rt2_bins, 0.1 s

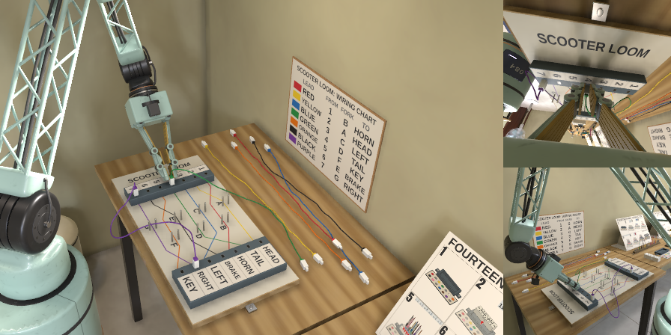R 510 -91 73, -40 -53 -74, 79 -61 0, 12. Camera -566 -784 1029, 75 30 -59, 39 -92 4

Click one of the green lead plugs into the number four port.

0 128 128 128 128 128 128 220
